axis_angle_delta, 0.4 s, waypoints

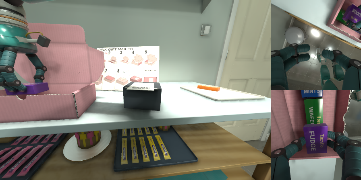R 560 112 887, -1 0 -100, -93 37 1, 45, tips 0 -30 145, 12 31 147, -12 31 147. L 454 277 989, 14 -10 -98, 0 -99 10, 24, tips 0 21 130, 12 -20 131, -12 -20 131. Base. Head -28 14. Camera 175 -44 934, 86 -46 -24, -47 -88 0

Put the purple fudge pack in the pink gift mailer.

right position: 0.4 0.0 -3.0; rotation: 0.30 -0.95 -0.10 0.4; gripper: 3.0; thumb: 0.0 1.6 -0.4; index: 0.0 -1.4 -0.3; middle: 0.0 -1.3 -0.2
left position: 0.0 0.0 0.0; thumb: 0.0 -0.1 -0.1; index: 0.0 0.0 0.0; middle: 0.0 0.0 0.0
base: 0.0 0.0 0.0
